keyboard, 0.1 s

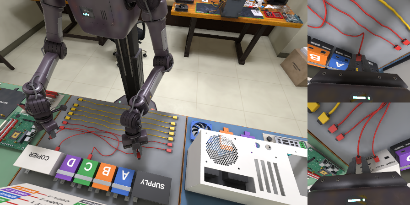R -523 704 291, -18 95 -24, 79 0 -61, 16. L -70 705 199, 9 92 -38, 97 0 24, 16. Base. Camera 1540, 1 82 58, 100 -1 0

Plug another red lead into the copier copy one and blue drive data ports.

R> d1 f3 s4 q5 x16 L> a12 f3 s2 e5 x16
